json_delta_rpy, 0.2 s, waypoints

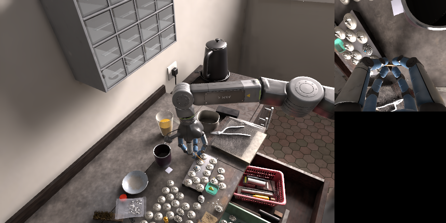R 283 -588 811, 9 21 -97, -92 -36 -16, 18, tips 0 -17 147, 18 0 147, 0 17 146, -17 0 146. Camera 744 -301 1515, -57 -49 -66, -58 81 -10

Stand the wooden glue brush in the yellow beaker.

{"arm": {"position": {"x": 0.2, "y": 0.1, "z": -0.6}, "grip": 0.10, "thumb": {"thumb_x": 0.0, "thumb_y": 3.0, "thumb_z": 0.0}, "index": {"index_x": -3.0, "index_y": 0.0, "index_z": 0.0}, "middle": {"middle_x": 0.0, "middle_y": -2.0, "middle_z": 0.0}, "ring": {"ring_x": 2.0, "ring_y": 0.9, "ring_z": 0.0}}}
